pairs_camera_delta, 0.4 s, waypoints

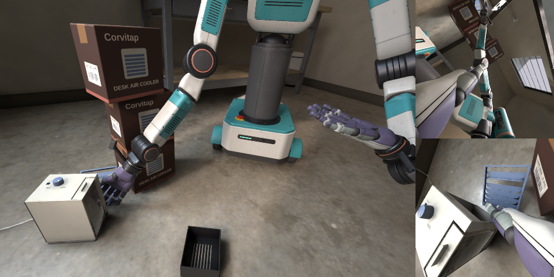R -336 200 603, -37 74 -56, -51 34 79, 25, tips 56 104 74, 27 140 93, 5 149 98, -18 142 92, -40 121 80. L 338 -88 440, -30 -85 -43, 79 2 -61, 27, tips 56 -104 74, 27 -141 92, 5 -150 97, -17 -142 92, -40 -121 80. Camera 575, 5 -87 -49

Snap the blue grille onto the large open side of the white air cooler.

R: position x=-8 y=+3 z=+6 rotation rx=+3.0 ry=+1.9 rz=-0.6 grip=-1 thumb thumb_x=+0 thumb_y=+0 thumb_z=+0 index index_x=+0 index_y=+0 index_z=+0 middle middle_x=+0 middle_y=+0 middle_z=+0 ring ring_x=+0 ring_y=+0 ring_z=+0 little little_x=+0 little_y=+0 little_z=+0 | L: position x=+0 y=+0 z=+0 rotation rx=+0.2 ry=-0.2 rz=-0.2 grip=+1 thumb thumb_x=+0 thumb_y=-1 thumb_z=+0 index index_x=+0 index_y=+0 index_z=+0 middle middle_x=+0 middle_y=+1 middle_z=+1 ring ring_x=+0 ring_y=+0 ring_z=+0 little little_x=+0 little_y=+1 little_z=+0
